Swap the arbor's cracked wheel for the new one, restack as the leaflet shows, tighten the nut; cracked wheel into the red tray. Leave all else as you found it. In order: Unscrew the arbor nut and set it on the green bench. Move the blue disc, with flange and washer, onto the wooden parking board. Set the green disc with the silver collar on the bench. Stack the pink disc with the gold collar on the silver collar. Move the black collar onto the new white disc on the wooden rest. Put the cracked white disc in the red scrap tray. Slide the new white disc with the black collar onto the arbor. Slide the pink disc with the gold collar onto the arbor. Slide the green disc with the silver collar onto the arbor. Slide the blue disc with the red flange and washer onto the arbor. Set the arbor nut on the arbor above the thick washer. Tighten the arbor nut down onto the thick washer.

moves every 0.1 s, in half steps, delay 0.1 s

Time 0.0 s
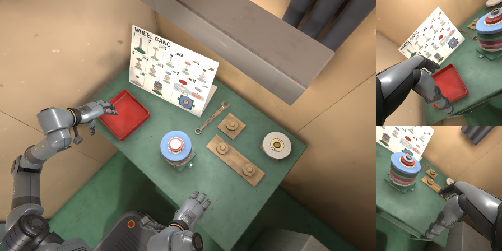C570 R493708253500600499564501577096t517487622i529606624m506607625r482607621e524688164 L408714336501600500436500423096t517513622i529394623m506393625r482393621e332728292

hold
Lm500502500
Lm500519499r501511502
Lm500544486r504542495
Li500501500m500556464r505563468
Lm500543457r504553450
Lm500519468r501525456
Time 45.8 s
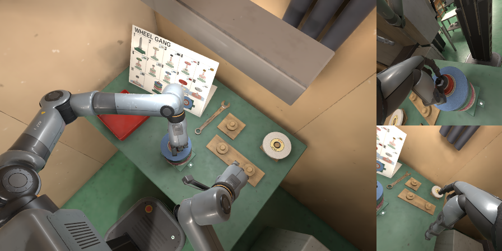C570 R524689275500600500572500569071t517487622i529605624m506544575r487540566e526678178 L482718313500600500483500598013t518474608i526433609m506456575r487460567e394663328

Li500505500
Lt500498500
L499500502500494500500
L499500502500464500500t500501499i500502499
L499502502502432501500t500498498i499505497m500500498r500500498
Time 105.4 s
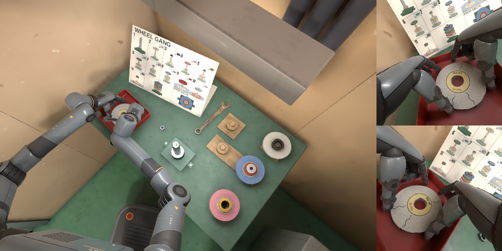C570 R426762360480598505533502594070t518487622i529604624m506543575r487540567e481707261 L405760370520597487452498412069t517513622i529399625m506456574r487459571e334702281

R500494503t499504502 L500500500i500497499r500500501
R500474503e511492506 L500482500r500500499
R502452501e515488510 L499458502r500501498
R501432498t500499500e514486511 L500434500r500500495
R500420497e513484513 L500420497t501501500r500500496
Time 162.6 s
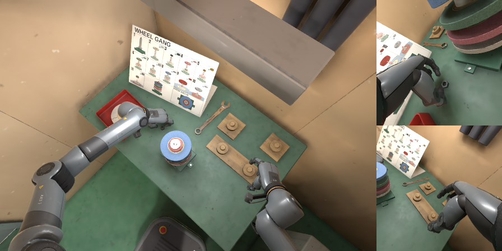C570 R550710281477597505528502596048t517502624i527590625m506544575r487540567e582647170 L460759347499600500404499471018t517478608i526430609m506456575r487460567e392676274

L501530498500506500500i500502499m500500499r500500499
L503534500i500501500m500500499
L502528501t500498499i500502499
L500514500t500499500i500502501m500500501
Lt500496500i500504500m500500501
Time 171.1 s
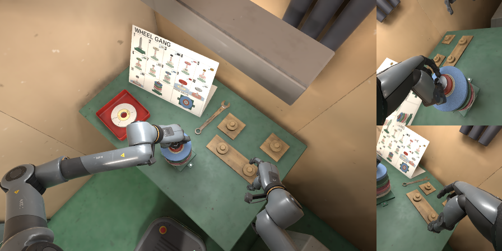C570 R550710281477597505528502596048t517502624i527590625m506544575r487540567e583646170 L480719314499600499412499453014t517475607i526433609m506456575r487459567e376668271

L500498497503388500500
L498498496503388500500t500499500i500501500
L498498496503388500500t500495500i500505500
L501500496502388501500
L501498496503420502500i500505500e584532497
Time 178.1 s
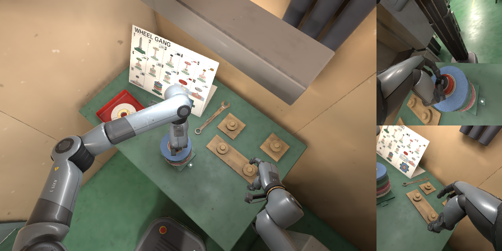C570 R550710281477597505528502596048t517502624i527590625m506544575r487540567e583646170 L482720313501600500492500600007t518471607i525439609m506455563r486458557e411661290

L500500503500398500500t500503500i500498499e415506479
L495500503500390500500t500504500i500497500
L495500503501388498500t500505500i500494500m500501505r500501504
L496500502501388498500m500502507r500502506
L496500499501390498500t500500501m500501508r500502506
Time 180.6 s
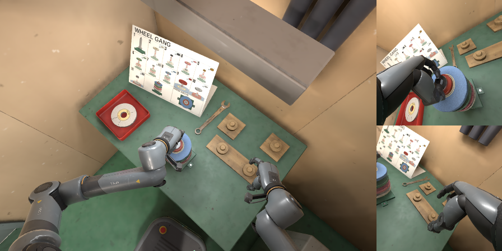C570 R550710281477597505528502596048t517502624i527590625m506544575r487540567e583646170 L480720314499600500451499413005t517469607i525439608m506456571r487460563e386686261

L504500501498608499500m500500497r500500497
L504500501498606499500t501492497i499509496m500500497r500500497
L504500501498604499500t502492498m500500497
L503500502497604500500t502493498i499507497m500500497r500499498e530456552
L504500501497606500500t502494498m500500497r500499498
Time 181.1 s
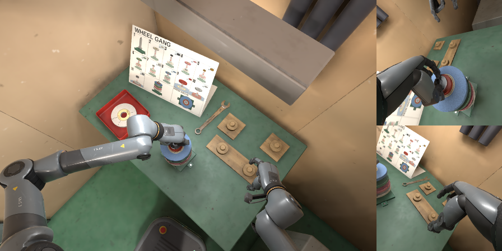C570 R550710281477597505528502596048t517502624i527590625m506544575r487540567e583646170 L481720314499600501400499493004t516469607i525440608m506456566r487460559e377664274

L506498499497608498500i500506498m500499498
L506498499497608498500r500499499
L507498498497610500500t501494498m500499499
L507498498499610502500t501495498i500505498r500499499
L505498497499610502500r500499499
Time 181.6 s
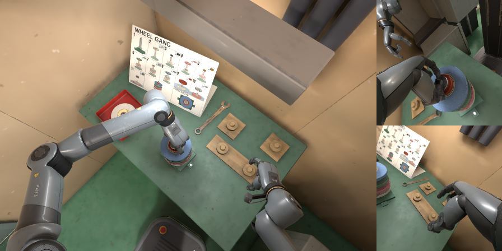C570 R550710281477597505528502596048t517502624i527590625m506544575r487540567e583646170 L481720313500600501441499580005t517470607i525440609m506455564r487458557e395662285

L505498497499598502500t501497499i500503499
L505498497499560502500t500499500i500501500r500500501
L506496499499512502500t499500500i500499500r500501501
L503498500502452501500t499501500
L500500503502408501500t499502499i500498499e424506483
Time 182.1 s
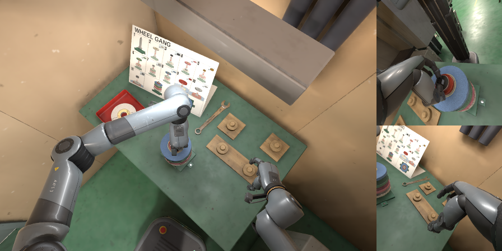C570 R550710281477597505528502596048t517502624i527590625m506544575r487540567e583646170 L482720313500600500486500599007t517471608i525439609m506455563r487458557e411661289

L496500502500392500500t500503500i500498499
L495500503501388498500t501505500i501494500m500501503r500501502
L496500502501388498500t501505501m500500506r500501505
L496500502501388498500t500503500m500500506r500501505
L496500499501392498500t500499500m500500506r500501506
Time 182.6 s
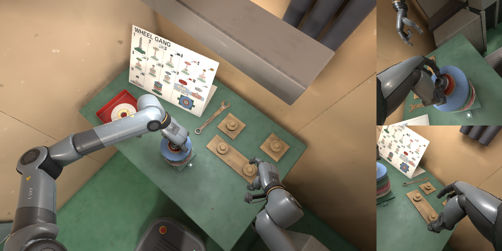C570 R550710281477597505528502596048t517502624i527590625m506544575r487540567e583646170 L481720314498600500409498541016t517477608i526433609m506456567r487459561e389662282

L497500498502396497500m500500505r500500505e446528445
L498500496502398497500m500501505e467556438
L498500499502396497500
L498500499502392497500
L498500499503390500500
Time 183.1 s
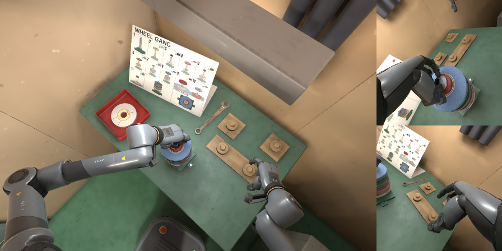C570 R550710281477597505528502596048t517502624i527590625m506544575r487540567e583646170 L480720314499600499415499447014t517475607i526432609m506456575r487460566e376670269

L498500496503388500500
L498500496503386500500t500498500i500502500
L500498497502386501500t500496500i500505500
L501498496503394502500t500496500
L501498496503434502500t500497500i500505500
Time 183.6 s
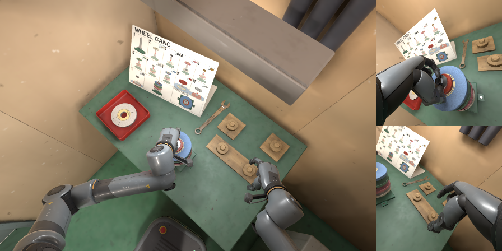C570 R550710281477597505528502596048t517502624i527590625m506544575r487540567e583646170 L479720313501600499502499400010t517473608i526435609m506457575r487460566e393691259

L501500496502476501500t500498500i500504500
L498500499t500498500i500499500
Lt500498500i500499500
L500500497499508502500t500501500i500501500
L502500501499546502500t500499499i499505498m500500499r500500499
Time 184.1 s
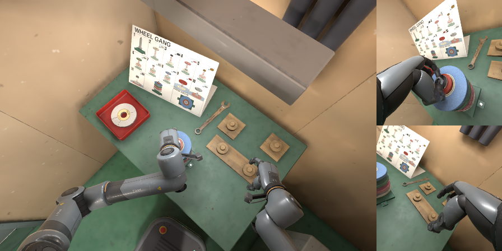C570 R550710281477597505528502596048t517502624i527590625m506544575r487540567e583646170 L479720313501600500521499402007t517469608i525436609m506457575r487460566e402694257

L502500504499586502500t500496497i499509496m500500497r500500497e412460515
L500500503500606500500t501493497i499510495
L499500502498610499500t501493497m500500497r500500497
L502500501498610499500t501492498m500500497r500500497
L503500500498610499500m500500497
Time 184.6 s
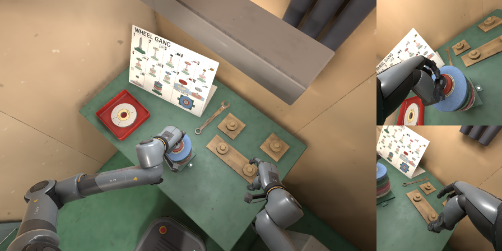C570 R550710281477597505528502596048t517502624i527590625m506544575r487540567e583646170 L480720314499600499442499419004t517469607i525439608m506456571r487459563e384684261

L504500501498608499500t502493497m500500497r500500497
L503500502498606499500i499507497m500500497r500500497
L503500502497604498500
L504500501497604498500i499507498m500500497r500499498
L506498499498606499500
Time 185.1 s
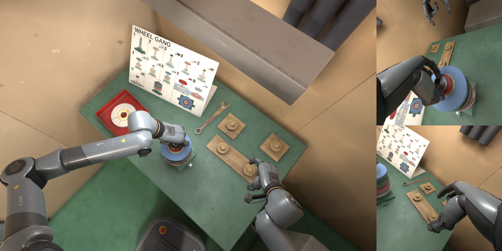C570 R550710281477597505528502596048t517502624i527590625m506544575r487540567e583646170 L481720314499600500400499504004t517469607i525440608m506456567r487459559e378664275

L506498499498610499500
L507498498497612500500t501494498i500505498m500499498r500499499
L507498498497612500500t501495498
L505498497499610502500i500504498r500499499
L505498497499608502500t501496499i500503499
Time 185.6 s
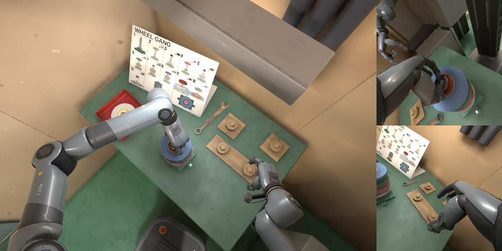C570 R550710281477597505528502596048t517502624i527590625m506544575r487540567e583646170 L481720313500600500451500587006t518470607i525440608m506455564r487458557e398662286

L505496497499576502500t500498499i500502499
L506496499500534503500t499500500i500501500
L503498500502476501500t499501500i500499500r500501501
L502498501502422501500t499502500i500499500
L498500503500394500500t500503500i500498499
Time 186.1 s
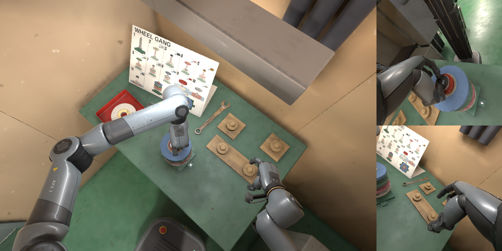C570 R550710281477597505528502596048t517502624i527590625m506544575r487540567e583646170 L482720313500600501476499597008t517471607i525439609m506455564r487458557e410661289

L495500503501388498500t500505500i500495500m500500501e400504469
L495500503501386498500t501505500i501493500m500501505r500501504
L496500502501386498500m500502507r500501505
L496502499501390498500t500499500m500501507r500501506
L497502498501394498500m500500506r500501505e438518449
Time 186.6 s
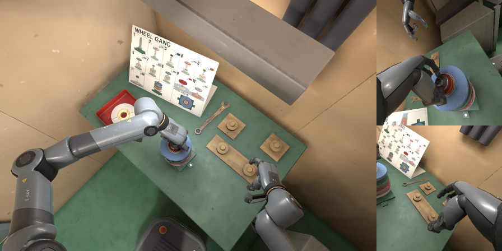C570 R550710281477597505528502596048t517502624i527590625m506544575r487540567e583646170 L481720314498600500404498528016t518477607i526432608m506457569r487459562e386662281

L498500499502396497500i500500501m500499504r500500504e461550439
L498500499502396497500m500499503
L498500499502394497500
L497500498503392500500
L497500498503388500500
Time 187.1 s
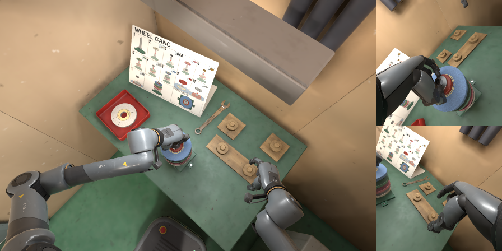C570 R550710281477597505528502596048t517502624i527590625m506544575r487540567e583646170 L480720314500600499423499436014t517475607i526432609m506456575r487459566e377673267

L500500497504386501500i500501500
L500500497503386502500t500496500i499505500
L500500497502386501500
L501498496502416501500t500496500i499505500
L502498494502460504500i500504500
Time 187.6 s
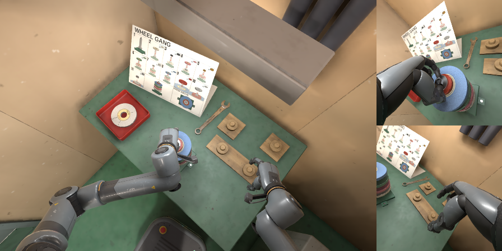C570 R550710281477597505528502596048t517502624i527590625m506544575r487540567e583646170 L479720313502600499515499401009t517472607i525436609m506456575r487459566e398693258

L500500497500490503500t500498500i500501499
Lt500498500i500500499
Lt500498500
L500500500500528500500t500500499i500503499
L500500503500572500500t500498498i499506498m500500497r500500498e424470512
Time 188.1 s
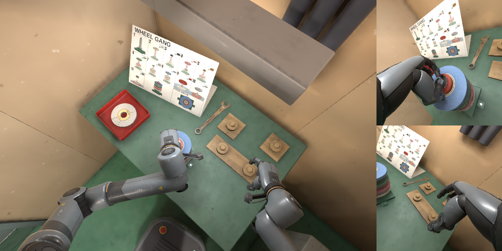C570 R550710281477597505528502596048t517502624i527590625m506544575r487540567e583646170 L479720313500600499521499402006t517469608i525436609m506456575r487459566e403695257

L500500503500602500500t501497498i500507497r500500497
L500500503500612500500t501496498m500500497
L502500501498612499500t501495498i500506497m500500497r500500497
L503500500498610499500t501494498i500507497m500500497r500500497
L504500501498610499500t501493498m500500497
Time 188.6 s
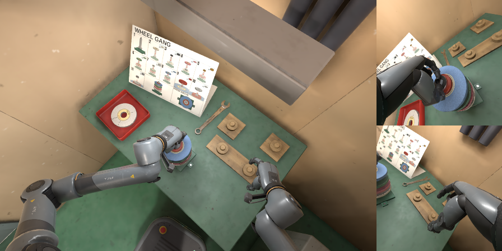C570 R550710281477597505528502596048t517502624i527590625m506544575r487540567e583646170 L480720314499600500433499425005t517469606i525439608m506456571r487459563e382682262

L504500501498608499500m500500497r500500497
L503500502498606499500t501492497i499508497m500500497
L503500502497604500500m500500497r500499497
L504498501497606500500m500500497
L506498499497610498500t502493498i500506498m500500497r500499498
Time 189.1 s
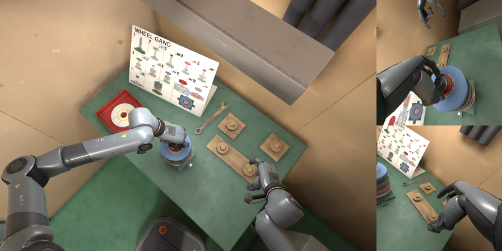C570 R550710281477597505528502596048t517502624i527590625m506544575r487540567e583646170 L481720314498600501401498515005t517469607i525440608m506456566r487459558e379663276

L507498498497612498500
L507498498497612500500t502495498i500505498m500499499r500499499
L507498498499612502500t501495498
L507498495499612502500
L505496497499592502500t500497499i500503499
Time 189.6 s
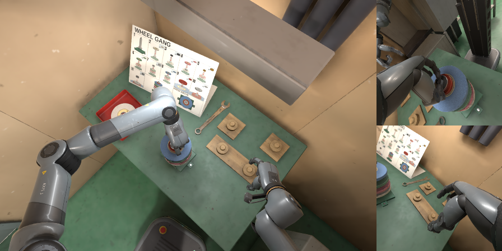C570 R550710281477597505528502596048t517502624i527590625m506544575r487540567e583646170 L481720313500600501462500592006t518470607i525440608m506455563r486457557e401662287

L504496498499552502500t500499500i500501500m500501500
L506496499500500500500t499500500i500499500
L503498500502440501500t499501500i500499500
L499500502502402501500t499502500i500498500
L496500502500388500500t500503500i500497500e401506470
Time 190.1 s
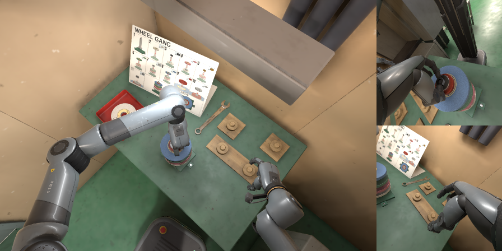C570 R550710281477597505528502596048t517502624i527590625m506544575r487540567e583646170 L482720313499600501464499593008t517471608i525438609m506456563r486457557e408662289

L495500503501386498500t501505501i501495500m500500504r500501503
L494500501501386498500t501505501i501494500m500500506r500502506
L494502501501388498500t500503500m500500506r500503507
L497502500501392498500t500500499m500500506r500501506e431514448
L498502499502396497500m500500505r500500504e453540440
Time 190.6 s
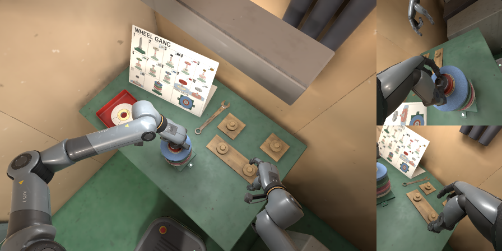C570 R550710281477597505528502596048t517502624i527590625m506544575r487540567e583646170 L481720314498600500401498516016t517477608i526432609m506456569r487460563e383662279

L498500499502396497500t500498500m500500504
L497500498501394498500t500499500r500500502e496570441
L497500498503390500500r500500501
L497500498503388500500i500501501m500500501
L500500497503386500500
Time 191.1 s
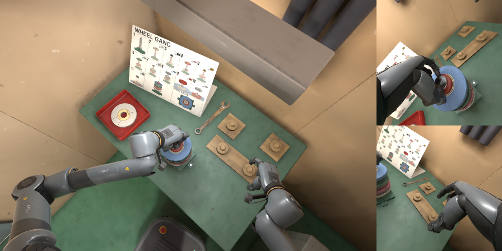C570 R550710281477597505528502596048t517502624i527590625m506544575r487540567e583646170 L480720314500600498433499426015t517475608i526431609m506456574r487460567e379677264

L500500497504386501500t500497500i500503500
L500500497503386502500t500496500i500505500
L501500496502400501500t500496500i500505500
L501498496502442501500t500497500i500505500
L500498497502480504500i500501500
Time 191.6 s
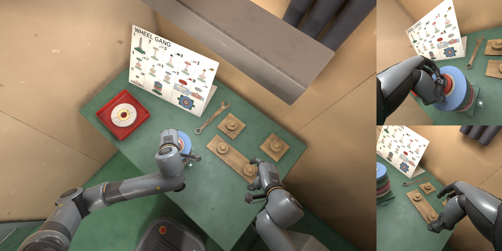C570 R550710281477597505528502596048t517502624i527590625m506544575r487540567e583646170 L480720313502600499522499402009t518472608i525437609m506456575r487460567e401694256

Lt500498500
Lt500498500
L500500497500500500500t500502500i500502499
L501500498500502500500t500499499i500505498m500500499r500500499e493496505
L502500501500534500500m500500497r500500497e460486509
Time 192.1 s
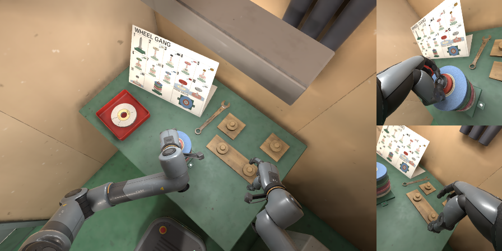C570 R550710281477597505528502596048t517502624i527590625m506544575r487540567e583646170 L479720313500600500526500403007t518470608i525437610m506456575r487460567e405695256

L500500503500578500500t500497498i499506497
L499500502498604499500t500496498m500500497r500500497
L499500502498612499500t501495498i500506497m500500497r500500497e403438520
L502500501498612499500t501495498m500500497r500500497
L502500501498612499500t501494498i500507497m500500497r500500497
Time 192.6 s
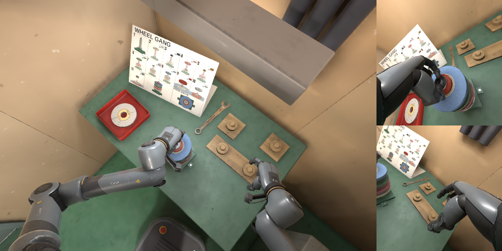C570 R550710281477597505528502596048t517502624i527590625m506544575r487540567e583646170 L480720314499600500449499414005t518469607i525439608m506456570r487460562e386686260

L504500501498612499500t501493498i500508497m500500497r500500497
L504500501498608499500m500500497
L502500501498606499500t501492497i499508497m500500497r500499498
L503500502499606502500m500500497r500499498
L504500501499608502500
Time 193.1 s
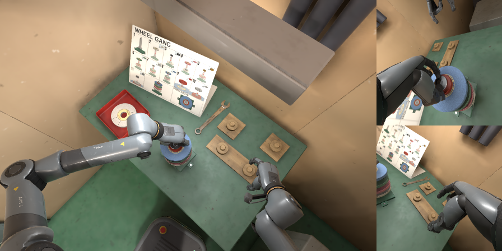C570 R550710281477597505528502596048t517502624i527590625m506544575r487540567e583646170 L481720314499600500400499497005t517469607i525439609m506456566r487459558e377665274

L506500499498612499500
L506498499497590498500t501496499i500504499
L506498499498548499500t500499500i500499500m500500501r500500501
L504498501500496500500t500501500
L502498501500442500500t499501500i500498500
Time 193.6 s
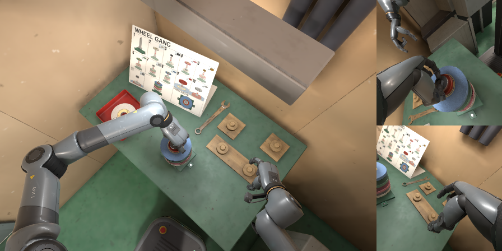C570 R550710281477597505528502596048t517502624i527590625m506544575r487540567e583646170 L481720314500600500422500563007t518471607i525439609m506456565r487459558e391662283

L497500500500408500500t499502500i500497500
L496500499502398501500t500503499e434502458
L496500499501398498500t500505501i500495500
L497500498501398498500t501504500
L498500499501398498500t500501500i500496500e485558448
